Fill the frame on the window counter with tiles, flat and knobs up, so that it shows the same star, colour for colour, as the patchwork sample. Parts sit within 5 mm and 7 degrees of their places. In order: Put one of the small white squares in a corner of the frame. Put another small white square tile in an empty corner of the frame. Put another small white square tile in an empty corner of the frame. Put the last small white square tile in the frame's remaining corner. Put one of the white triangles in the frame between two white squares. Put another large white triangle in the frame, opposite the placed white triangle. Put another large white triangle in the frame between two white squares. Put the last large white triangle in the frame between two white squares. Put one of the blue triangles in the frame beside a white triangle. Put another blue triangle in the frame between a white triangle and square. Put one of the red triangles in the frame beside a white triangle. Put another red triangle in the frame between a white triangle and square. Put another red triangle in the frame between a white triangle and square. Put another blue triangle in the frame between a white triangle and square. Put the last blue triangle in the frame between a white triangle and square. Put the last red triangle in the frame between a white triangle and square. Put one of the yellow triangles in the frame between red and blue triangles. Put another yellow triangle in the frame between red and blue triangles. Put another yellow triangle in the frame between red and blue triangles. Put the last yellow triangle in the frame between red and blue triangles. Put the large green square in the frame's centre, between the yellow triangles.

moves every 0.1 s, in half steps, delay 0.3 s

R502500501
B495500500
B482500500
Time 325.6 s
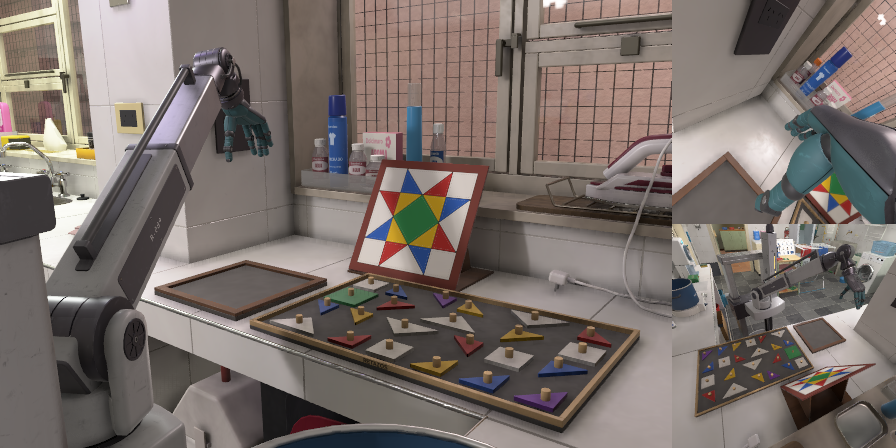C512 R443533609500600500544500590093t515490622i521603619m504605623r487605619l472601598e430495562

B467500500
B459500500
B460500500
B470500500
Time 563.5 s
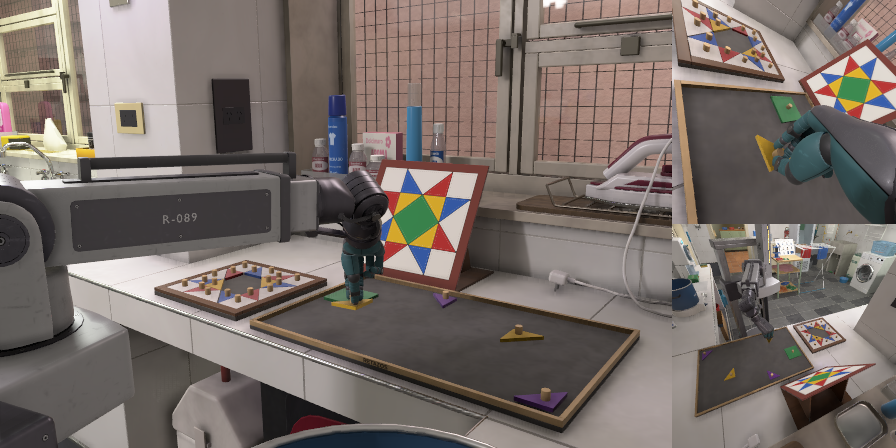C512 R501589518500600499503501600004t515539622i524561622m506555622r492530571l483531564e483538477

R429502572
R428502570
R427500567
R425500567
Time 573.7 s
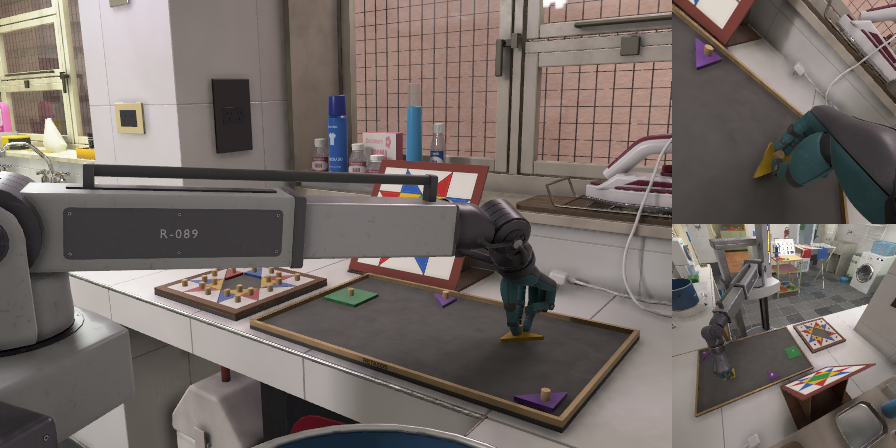C512 R576600499500600500566500575009t515535622i524559622m507561623r492532578l482532570e537547468

Rm500501499
Rt501506498i500503501m500496499
Rt501508498m500495499r500499496l501500497
Rt501506499
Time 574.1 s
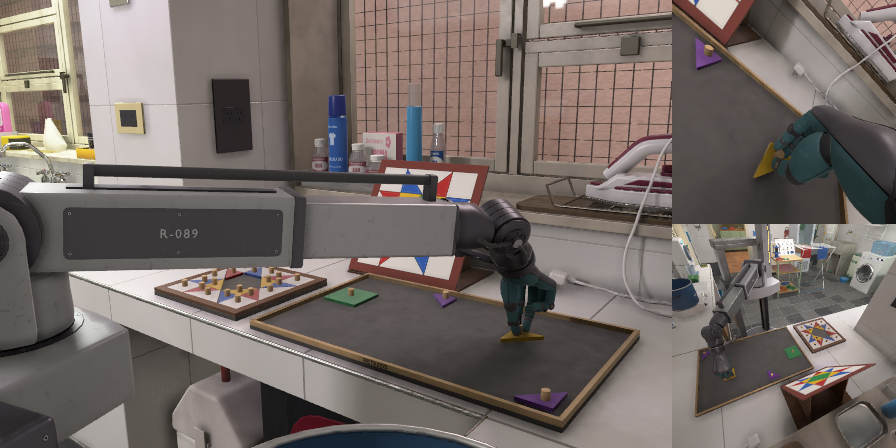C512 R576600499500600500566500575008t515536622i524559622m506559623r492532578l482532570e537547468

Rt500504499i499498499m500498499r500499496l501499496
R499498502i499495499r500499496l501499497
R499484502r500499496
R499468502i499497499
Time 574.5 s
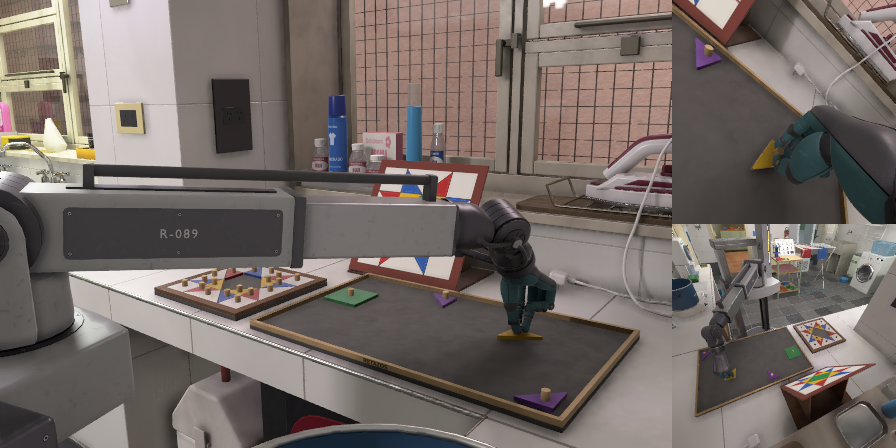C512 R576600499500600500566500575004t515540622i524563623m506555623r492531574l482532567e537547468

R497458503
R491458508
R476470518
R461482530500498500500
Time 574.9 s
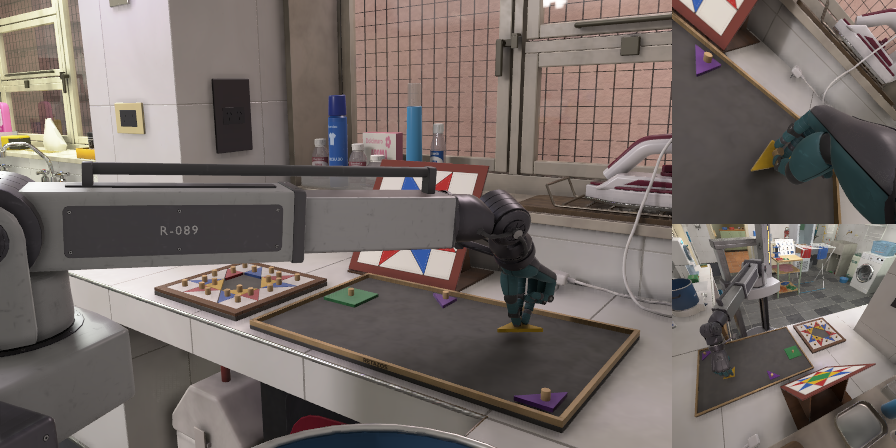C512 R575594499500600500566500575004t515540622i523563623m506555622r492530571l482531564e537542468

R445492541
R429498551500498500500
R419500558500496500500
R416502562
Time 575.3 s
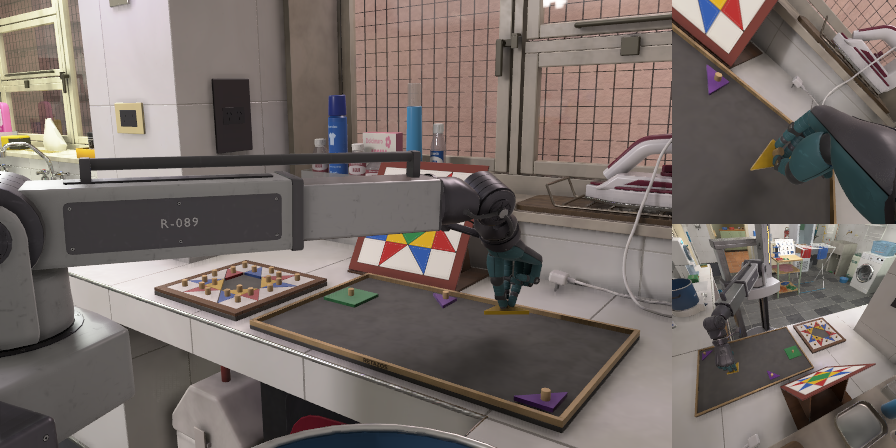C512 R567589505500600500565500576004t515540622i523563622m506555622r492530571l482531564e529538473

R413502563
R413500563501496503500
R413500563t499503499r500500498l501500499
R415500564500498500500
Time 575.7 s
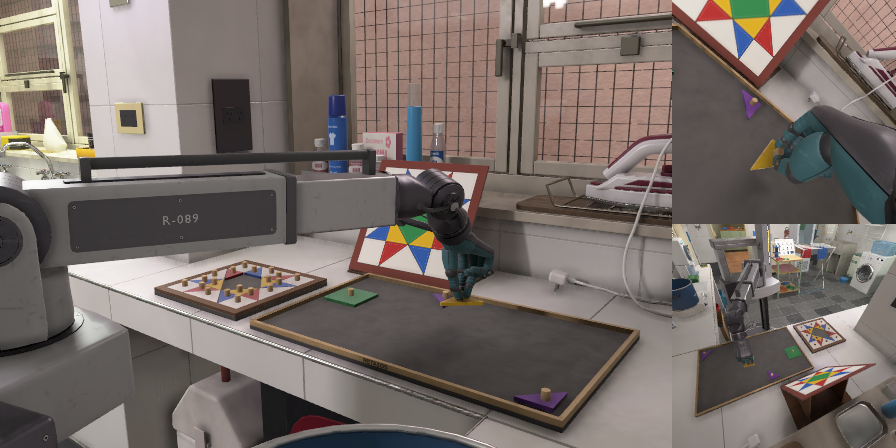C512 R548590518501600500564500577004t515540622i523563622m506555622r492530571l482531564e511538483

R413500563500496500500
R413500563
R413500563
R414500561499496502500
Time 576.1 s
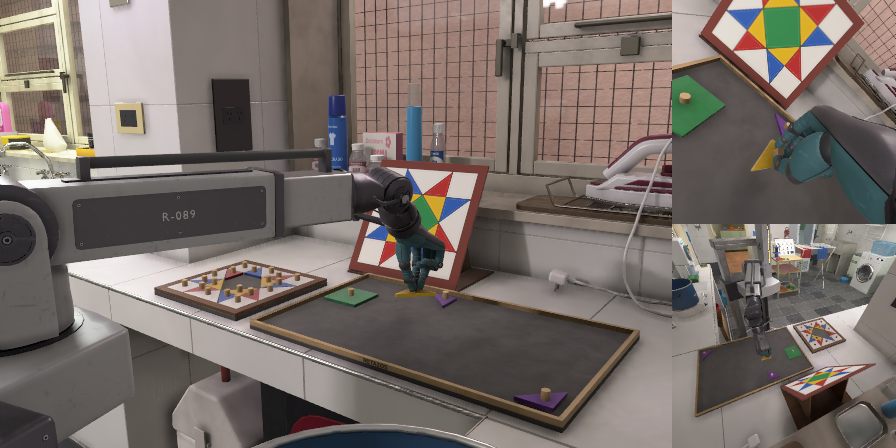C512 R529589532501600500562500578004t515540622i523563622m506555622r492530570l483531563e495538493

R416500562
R415500564502496501500
R413500563
R413500563
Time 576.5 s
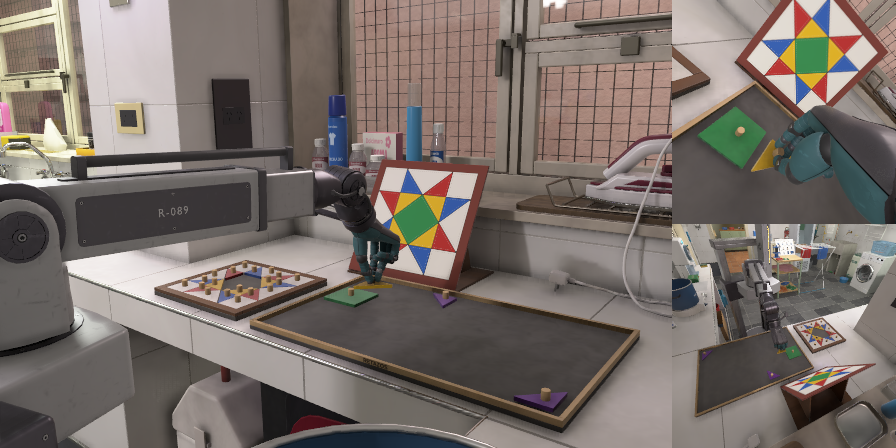C512 R509589545500600499561501580004t514540622i523563622m506555622r492530570l483531563e478538504

R413500563499496502500
R416500562
R416500562502496501500
R414500561m500501501
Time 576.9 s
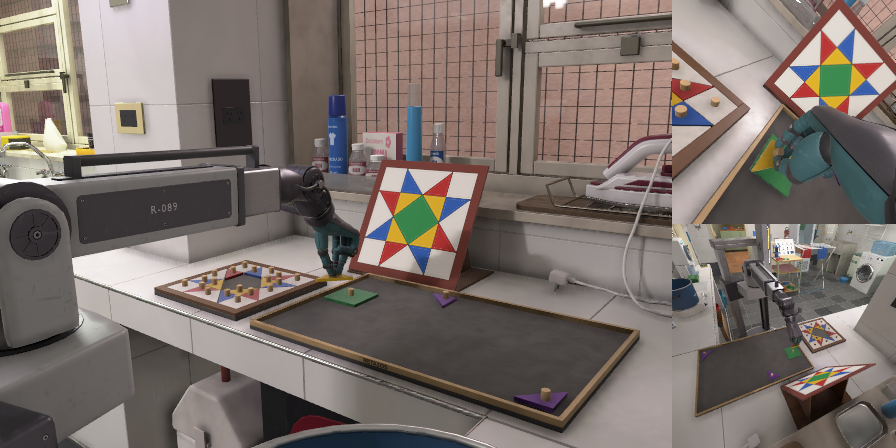C512 R489589559500600500559500581004t514540622i523563622m506555622r492530570l483531563e462538515

R413502563
R415500564499496502500
R416500562
R416500560
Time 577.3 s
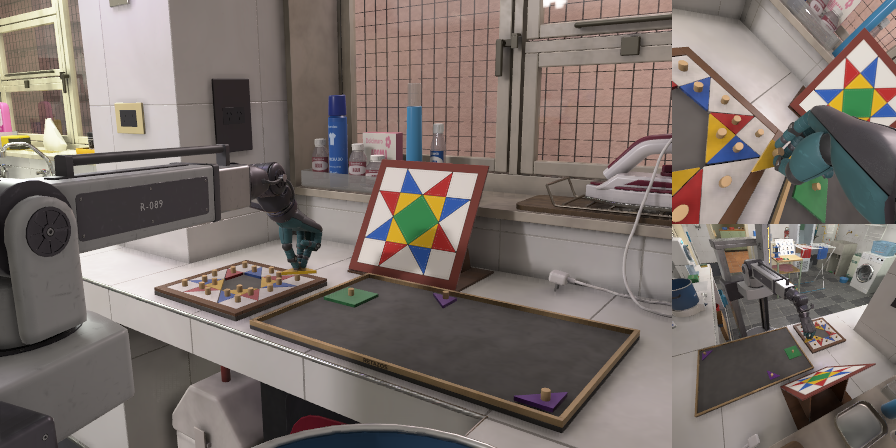C512 R470589573501600500557500582004t514540622i523563622m506556623r492530570l483531563e447538526

R421504557502496501500
R429508551
R443512541
R457514531499498502500m500499499
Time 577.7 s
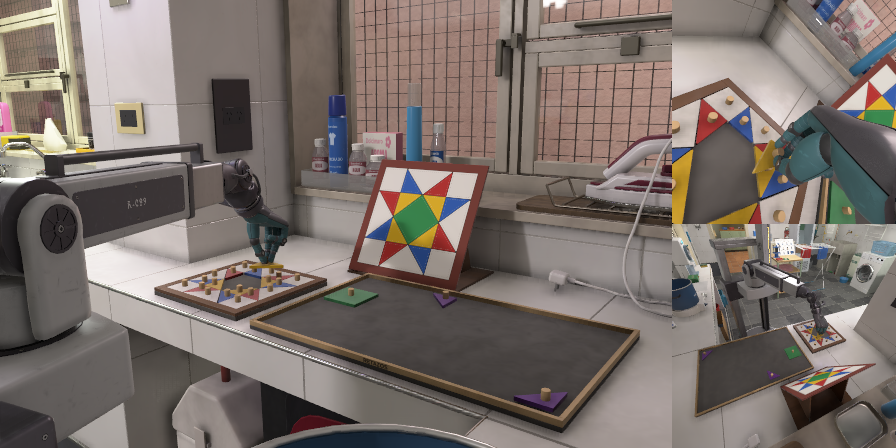C512 R451590587501600500555500583004t514540622i523563622m506556623r492530570l483531563e432538538

R473512521
R483510514
R494506506
R499500502
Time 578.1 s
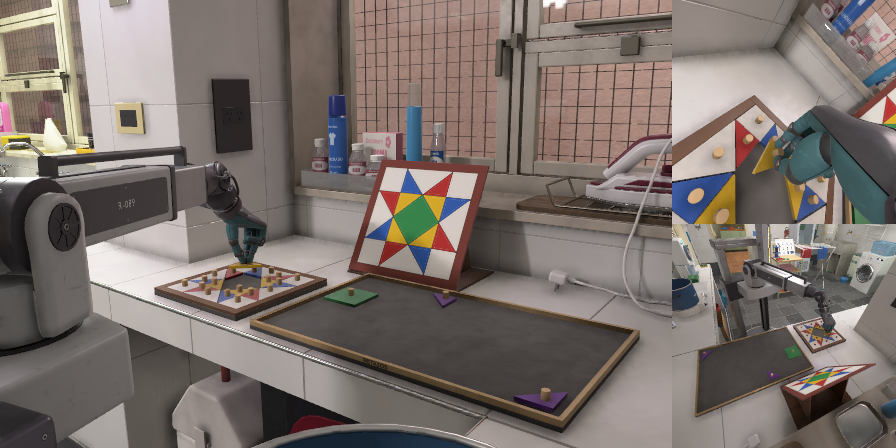C512 R441593594500600499554500584004t514540622i523563622m506556623r492530570l483531563e424540545

hold
hold
hold
hold
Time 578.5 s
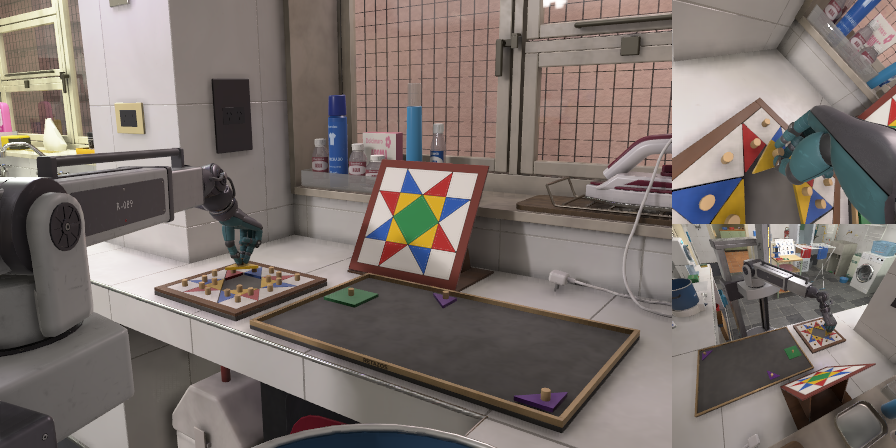C512 R439593595500600500554500584004t514540622i523563622m506556623r492530570l483531563e423541546

R504500499
hold
R504502499
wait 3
R503508497500512500500
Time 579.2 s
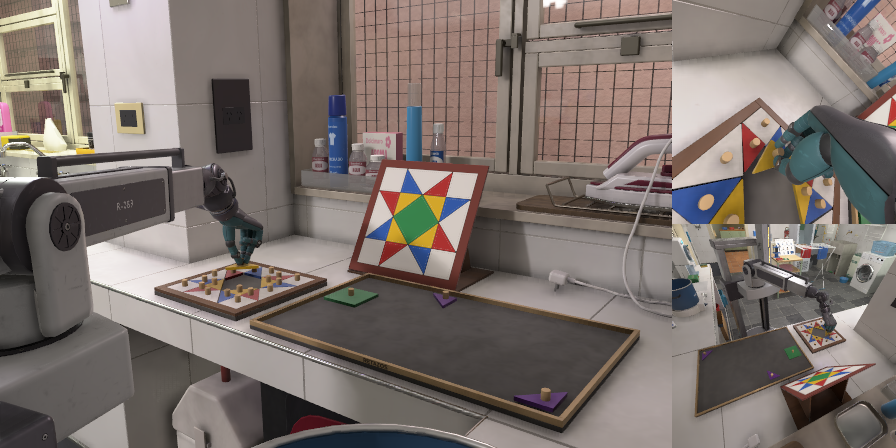C512 R440593595500600500554500584004t514540622i523563622m506556623r492530570l483531563e423541546

R504518495502522501500
R503518499500514500500
R500514500500504500500
R502514501
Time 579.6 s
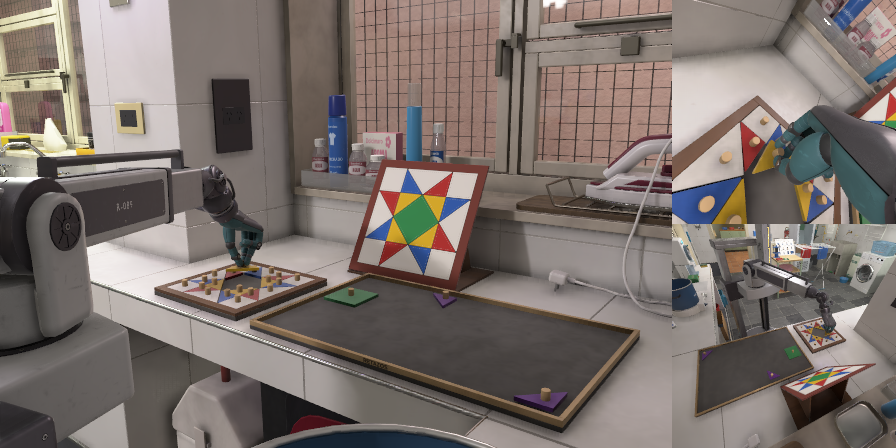C512 R440595594500600500561500579004t514540622i523563622m506556623r492530570l483531563e422543546

R502514501t502503499
R501510503
R501506503
R503502503
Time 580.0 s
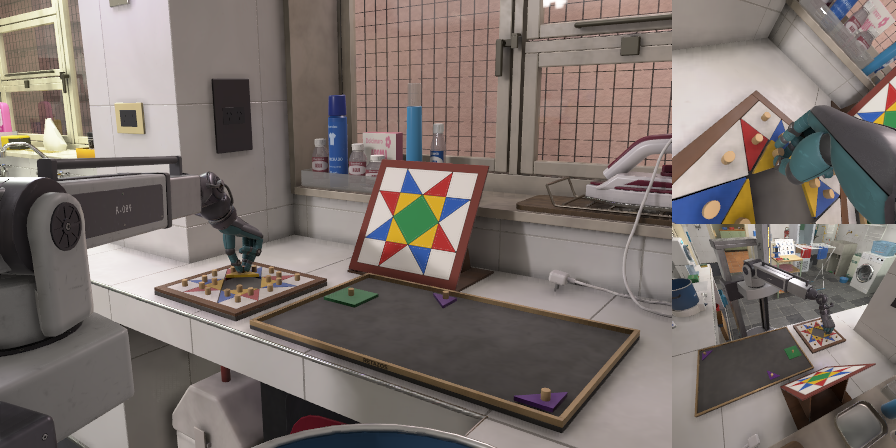C512 R440599594500600500562500578004t514540622i523563622m506556623r492530570l483531563e421546546

R503502503t500502500
Rt500501500i500499500
Rt500500499i500501500m500501500r500500501
Rt500499500r500500499
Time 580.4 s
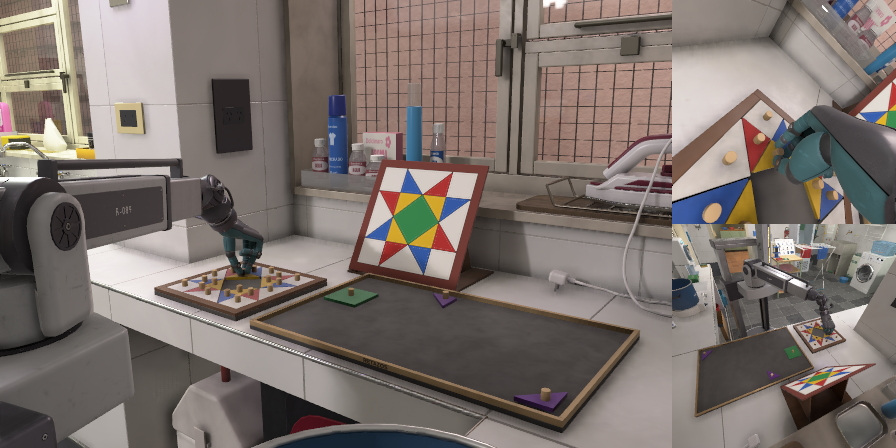C512 R440600595500600500562500578004t515540622i523563622m506556622r492530570l483531563e421547547

Rt500499500i500501500m500502500r500500499
Rt500499500i500501500r500500499
Rt500497500i500503500m500503500
Rt500493500i500505500m500507500r500500502l500500502
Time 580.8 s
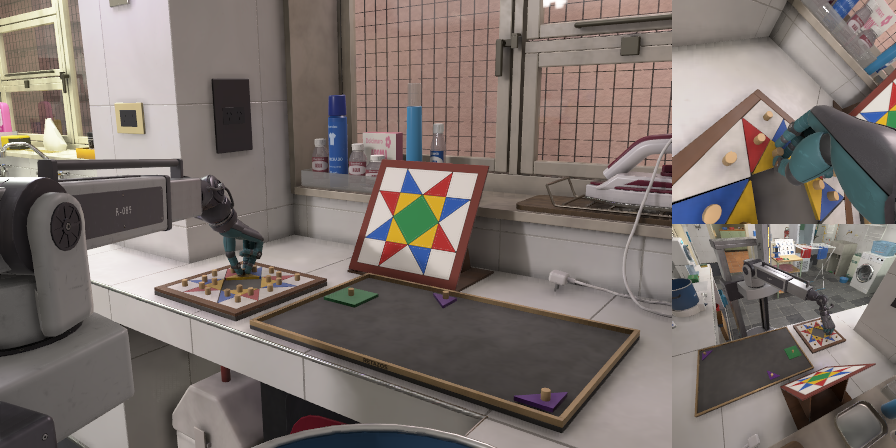C512 R440600595500600500562500578007t515539622i523564623m506557622r492530570l483531563e421547547

Rt500493500r499501503l499501504
Rm500505500r499500504
Rr499501503l500502504
Rt501499500i500499500r500501503
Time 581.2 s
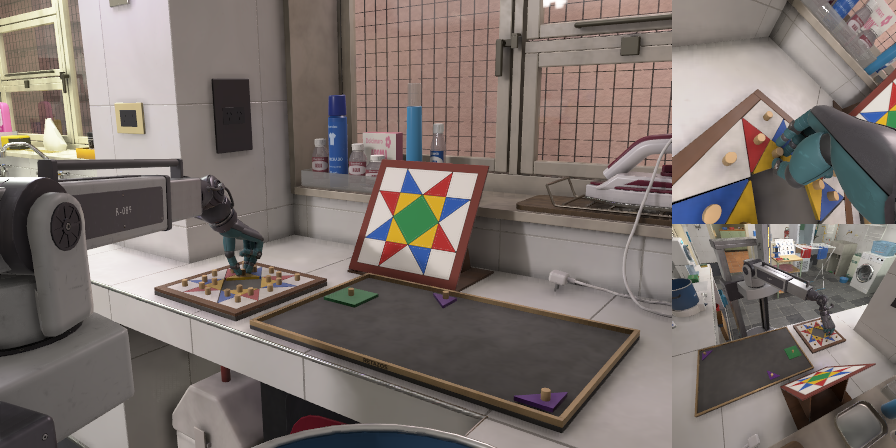C512 R440600595500600500562500578018t514533622i523569623m506563623r492530572l482531565e421547547

Ri500498500r500501503
Ri500497500l500500502
Rt500499500i500497500
R502496501t500498500m500501500l500500502
R502486501
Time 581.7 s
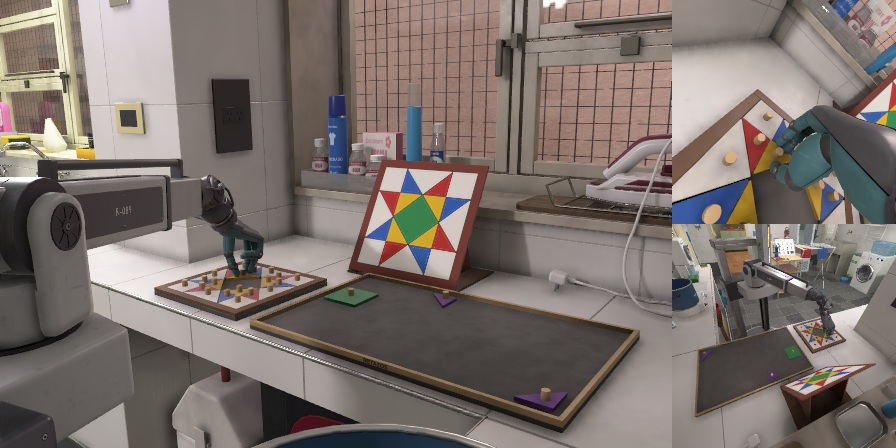C512 R440600595500600500562500578021t515531622i523568623m506565623r492531577l482532569e421547547

R503474499
R505468497
R510468495500502500500
R525476487
